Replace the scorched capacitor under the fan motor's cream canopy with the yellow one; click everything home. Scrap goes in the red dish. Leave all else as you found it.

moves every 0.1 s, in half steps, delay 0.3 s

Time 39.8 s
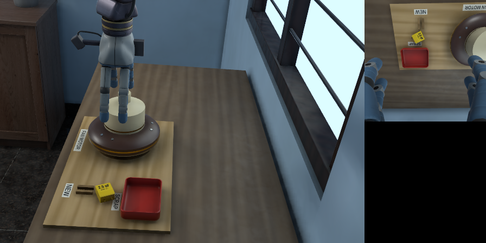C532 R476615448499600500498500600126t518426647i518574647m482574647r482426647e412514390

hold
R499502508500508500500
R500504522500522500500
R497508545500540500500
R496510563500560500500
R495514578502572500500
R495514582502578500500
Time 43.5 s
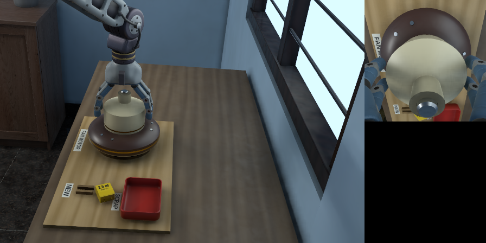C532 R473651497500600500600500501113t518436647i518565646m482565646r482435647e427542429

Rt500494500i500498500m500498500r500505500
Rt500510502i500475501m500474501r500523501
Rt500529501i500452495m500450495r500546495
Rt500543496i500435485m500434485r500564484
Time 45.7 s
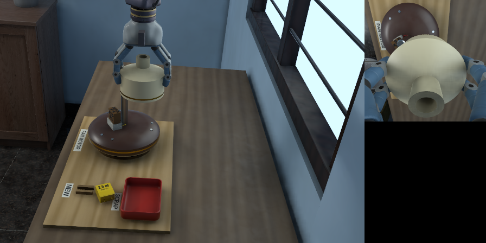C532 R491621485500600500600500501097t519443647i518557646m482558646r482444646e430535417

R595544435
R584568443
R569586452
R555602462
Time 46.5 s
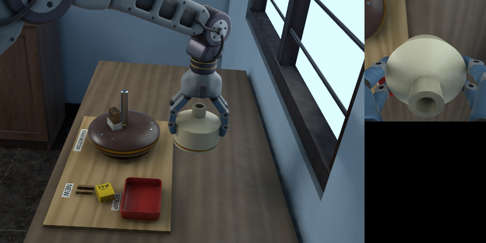C532 R523645463500600500600500501097t519443647i518557646m482558646r482444646e451550412

R504576497
R500550500
R500534500i501436484m501436484r501563483
R500520500i501436484m501436484r501563483
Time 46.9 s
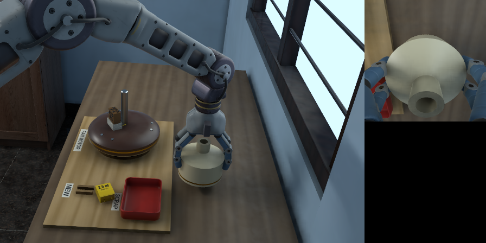C532 R526664462500600500600500501097t519443647i518557646m482558646r482444646e456557414

Ri501436484m501436484r501563483
Ri501436484m501436484r501563483
Ri501436484m501436484r501563483
Ri501436484m501436484r501563483
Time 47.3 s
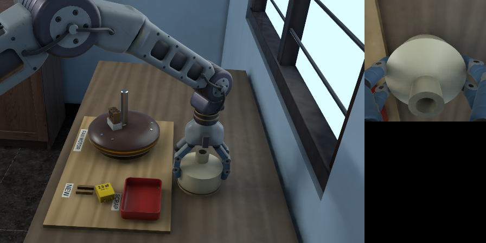C532 R526670462500600500600500501097t519443647i518557646m482558646r482444646e458561415

Rt499530500i501450493m501449493r501550492
R500500500t499510501i500482501m500482501r500518501
Rt500499500i500500501m500500501r500500501
Ri500501500m500501500r500499500
hold
R500500500t500499500i500499500m500499500
R500496500t500498500i500502500m500502500r500498500
R500478500t500493499i500506500m500506500r500493500
R500454500500502500500t499491499i500510500m500509500r500489500
R500418500500512500500t499494499i500506500m500505500r500493500
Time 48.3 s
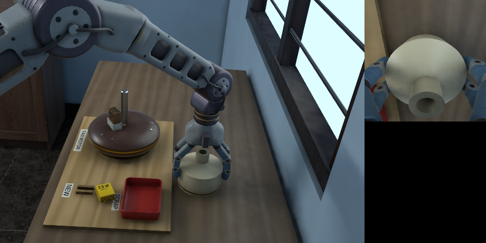C532 R526670462500600500600500501103t519440647i518560646m482560646r482442646e458561415

R496394501500522500500t499498500i500501500m500501500
R481380507500534500500r500501500
R458386517500540500500
R430406530500542500500
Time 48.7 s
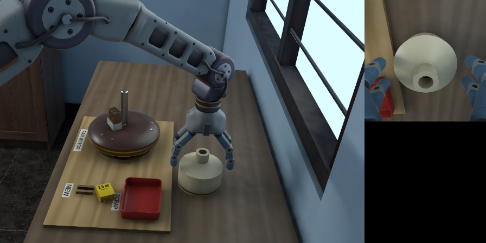C532 R526658462500600500600500496120t519432646i518569646m482568646r482432646e456557414

R405430540500542500500
R393452548500542502500
R387462549500542502500
R385474550500544502500
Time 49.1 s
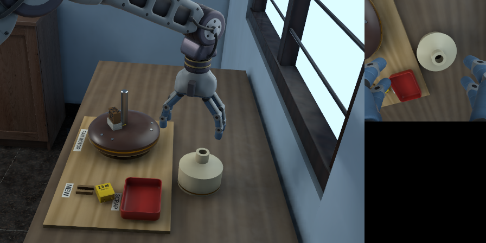C532 R516637466501600500595499469118t518433647i518567646m482567646r482433647e447544412

R383482550500544500500
R383492552500544500500
R383498552500542502500
R387502549500540502500
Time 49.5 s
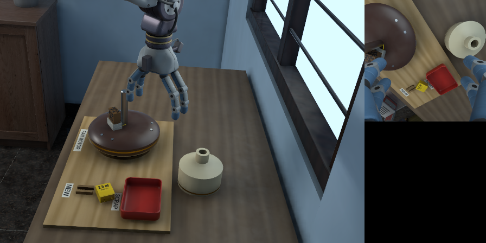C532 R493630475500600500581500442118t518433647i518567646m482567646r482433647e433534413

R396500544502536502500
R420500534502528500500
R449500521500520500500
R475502510
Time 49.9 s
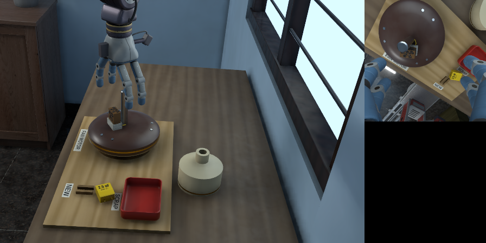C532 R469630485500600499562499421118t518433647i518567646m482567646r482433647e420528416

R490500504500504502500
hold
hold
hold
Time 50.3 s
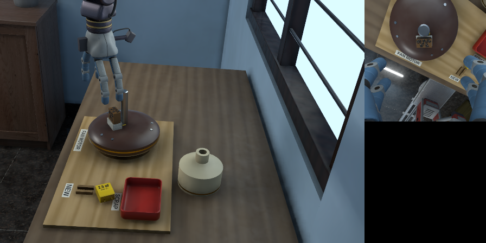C532 R460630489500600499552499414118t518433647i518567646m482567646r482433647e415527417

R505516503t500503500i500496500m500496500r500504500
R507534505t500507500i500493500m500492500r500507500
R512558508t500509500i500490500m500490500r500510500
R514570510t500510500i500489500m500489500r500510500
R513578508t500508500i500489500m500489500r500511500
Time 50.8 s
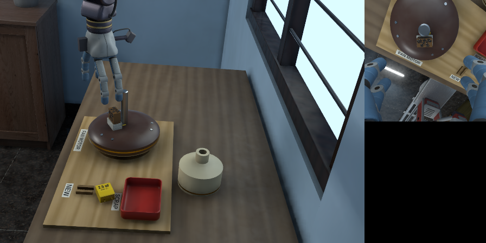C532 R460632489500600500551500414114t518434647i518564647m482565646r482435647e416528418

R509570505t500506500i500489500m500489500r500511500
R504554501t500505500i500489500m500489500r500512500
R500538502t500506500i500488500m500488500r500512500
R500518500t500508500i500488500m500488500r500512500
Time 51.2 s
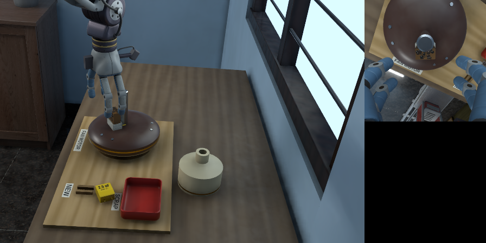C532 R462644491500600500551500414092t518445647i518553646m482553646r482446647e419533423

R500508500t500508500i500488500m500488500r500512500
Rt500509500i500488500m500488500r500512500
Rt500508500i500488500m500488500r500512500
Rt500509500i500488500m500488500r500512500
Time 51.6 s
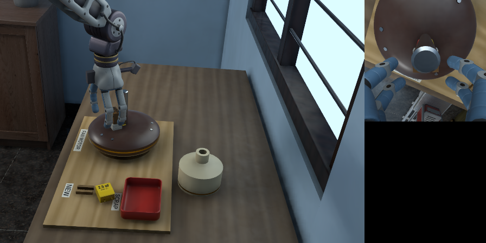C532 R463652491500600500551500414068t518454647i518538646m482538646r482462647e421536426

Rt500510500i500488500m500488500r500512500
Rt500511500i500496500m500490500r500510500
Rt500511500i500501500m500495500r500505500
Rt500511500i500502499m500496500r500504500
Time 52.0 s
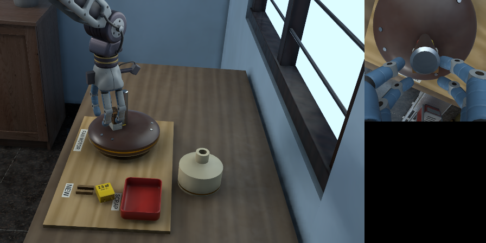C532 R463652491500600500551500414046t518463647i518526647m482526646r482474647e421536426

Rt500511500m500498500r500502500
Rt500512495i500476492m500481492r500520492
Rt500525487i500456478m500464478r500537478
Rt500534479i500445464m500456466r500544465
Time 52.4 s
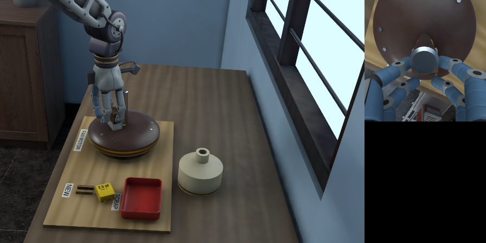C532 R463652491500600500551500414033t518477647i518526647m482516647r482484647e421536426

Ri500448466m500464472r500536471
Rt500537479i500447465m500463472r500537471
hold
hold
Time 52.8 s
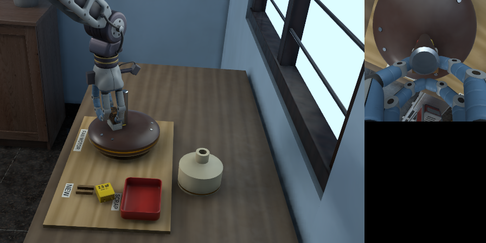C532 R463652491500600500551500414028t518478646i518523646m482504642r482495642e421536426

hold
R500492500
R500486500
R500478500
R500468500
R500458502
R501464496
R509470480
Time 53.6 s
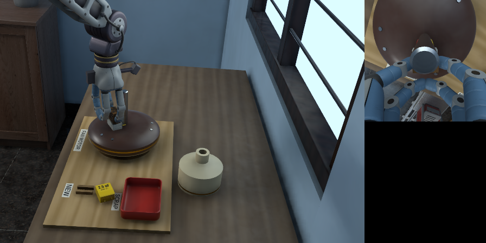C532 R463652491499600499551500414029t518478646i518523647m482504642r482495642e421536426

R519476458500492500500
R533492434498468500500
R544502413498442500500
R549508403496426503500
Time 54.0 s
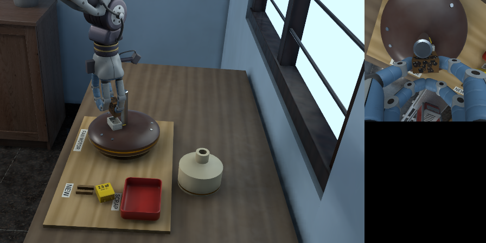C532 R464643489500600500551500414028t518478646i518523647m482504642r482495642e420531420

R548508401496420503500
R549510403496418501500
R549512403496418501500
R547520405496418501500
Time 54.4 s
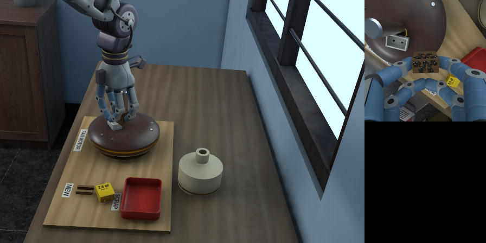C532 R472643474499600499577500436028t518478646i518523647m482504642r482495642e423528414

R546532409496418501500
R541542418496422499500
R535550429496430499500
R524546451498446498500
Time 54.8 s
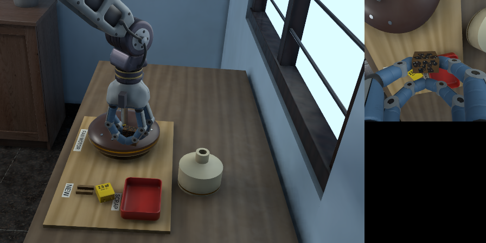C532 R481646454499600497599500488028t518478646i518523647m482504642r482495642e427526405

R515534469498462500500
R506516487498480500500
R503506495
hold
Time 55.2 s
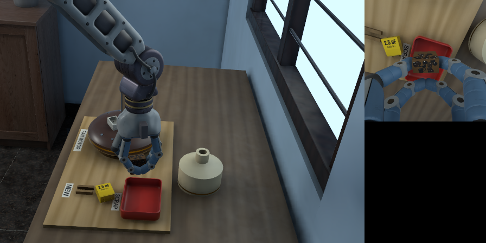C532 R489655440502600496594500535028t518478646i518523647m482504642r482495642e433528402

hold
R506502487
R513506471
R521516454
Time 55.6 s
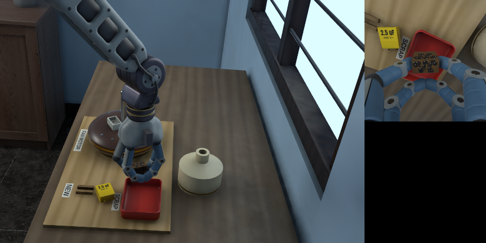C532 R490657438502600495590500543028t518478646i518523647m482504642r482495642e434528402

R522528452
R518538463
R509542480
R501534494
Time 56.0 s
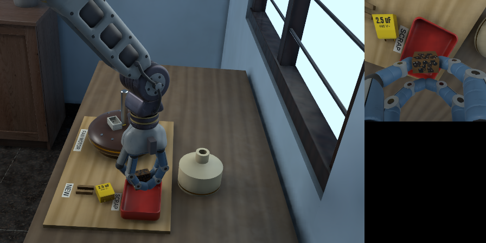C532 R493659432502600495590500543028t518478646i518523647m482504642r482495642e436529400

R500524498
R500510502
hold
hold
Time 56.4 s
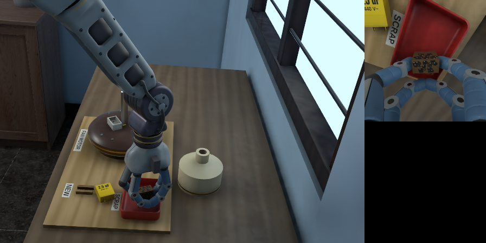C532 R494667428502600495590500543028t518478646i518523647m482504642r482495642e441532399

hold
R500502500t500520492i500469487m500479488r500521488
R500500500t501500500i500499500m500499500r500501500
Rt500499500i500500501m500501500r500500499
R500500500i500501500r500500499
Rt500500499r500500499
Rm500500499
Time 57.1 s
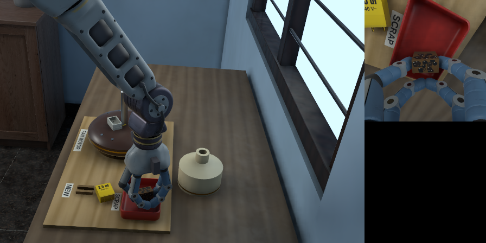C532 R494667428502600495590500543031t519477646i518524647m482506643r482494643e441532399

Rt500496500i500503499m500504500r500496500
R500496500t500491500i500507499m500515502r500486502
R500480500t500489500i500509499m500521503r500479503
R498460500t500494501i500505500m500518503r500482503
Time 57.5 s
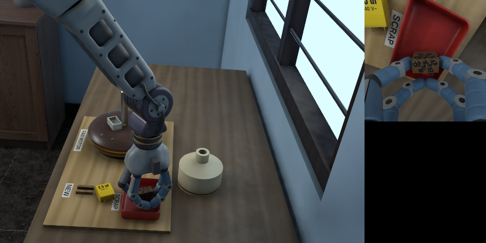C532 R494667428502600495590500543035t519475646i518526647m482508642r482492643e441533399

R491444506495500497500t500499501i500501500m500512502r500488502
R478444512489500494500t500502500i500498500
R448468527469500485500t500503500m500503501
R419500540450500478500t500503500
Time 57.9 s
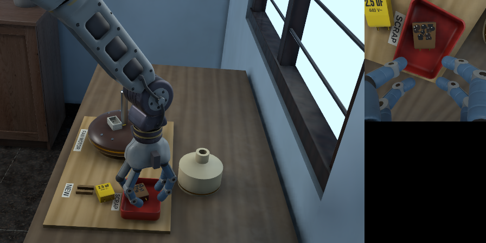C532 R494661428503600494590500543051t519466647i518533646m482528646r482472646e438529398

R403520549437500472500r500499500
R406524546436500470500
R427520537449500474500
R451514524466502481500
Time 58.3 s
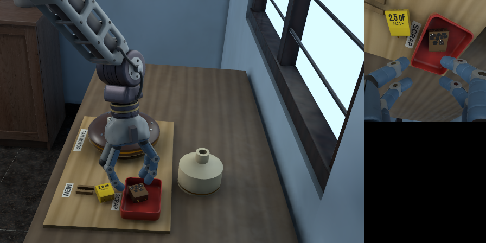C532 R480658434516592465590501543046t519469647i518531646m482531647r482470646e427529411

R475506510484502490500
hold
hold
hold
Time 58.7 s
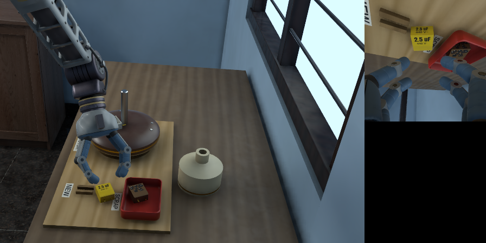C532 R469660439528577442590499543046t519469647i518531646m482531647r482469646e421537426

hold
R502514498
R502528498
R502540498498500500500
R500542498
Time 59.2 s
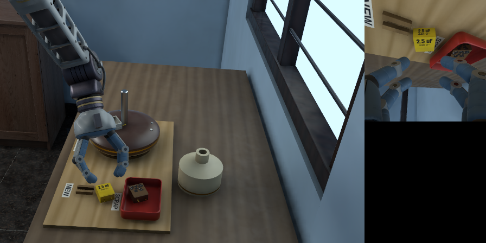C532 R469660439528577442590499543046t519469647i518531646m482531647r482469646e421537427

R500536500
R500526500
R500514500
hold
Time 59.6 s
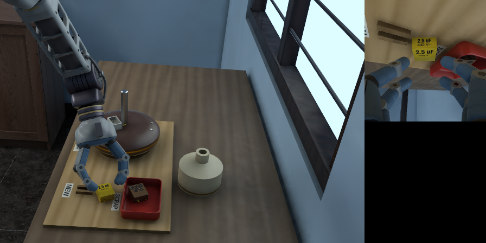C532 R469667438528576442590500543046t519469647i518531646m482531647r482469646e424541430

hold
hold
Rt500503500i500497500m500497500r500503500
Rt500507500i500493500m500493500r500507500
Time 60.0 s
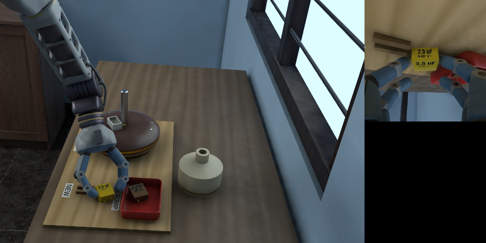C532 R469671438528576442590500543046t519469647i518531646m482531647r482469646e425543431

Rt500510500i500490500m500490500r500510500
Rt500507500i500489500m500490500r500510500
Rt500503499i500495499m500495499r500504499
Rt500506498i500491497m500493497r500506498
Rt500509496i500487495m500491496r500509496
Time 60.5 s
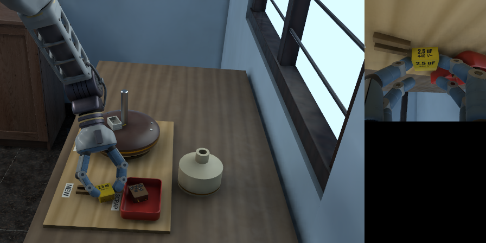C532 R469671438528576442590500543032t519476647i518525647m482522647r482478646e425543431

Rt500509497i500488496r500508497
R498492502t500511497i500486496m500493498r500507498
R495478505502500502500
R486472511511506506500m500498500
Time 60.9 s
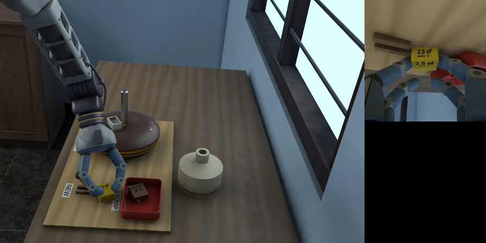C532 R469671438528576442590500543031t519477646i518524646m482513643r482487643e425543431

R474476514528518511500
R470486517543526517500
R474492514556532519500
R478496514562534518500
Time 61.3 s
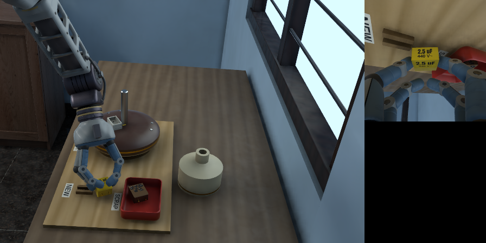C532 R466667440522582447592500538031t519477647i518524646m482510643r482490642e423538427

R478498512565536513500
R474502514561534510500
R470508515552528506500
R476514512535520502500
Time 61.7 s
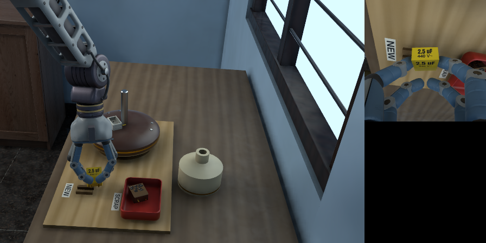C532 R460666444503598482599500516031t519477647i518524646m482510643r482490642e423528413

R488522502518510501500
R497520494
R500510490
R500498488498500500500
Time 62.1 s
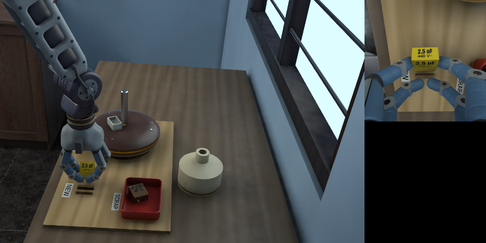C532 R456668447500600507600500501031t519477647i518524646m482510643r482490642e422525407

R500494486496500499500
R499492482494500499500
R499494480492500501500
R500496478492500501500
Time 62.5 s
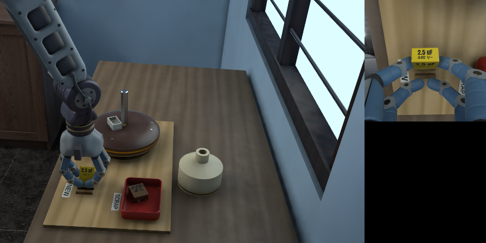C532 R456670445500600508600500501031t519477647i518524646m482510643r482490642e424525407

R501496480492500499500
R499498482
R500498488496500501500
hold
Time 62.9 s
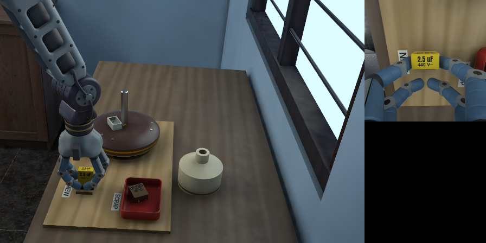C532 R456668441500600502600500501031t519477647i518524646m482510643r482490642e423524405

R500498500498500500500
hold
hold
hold
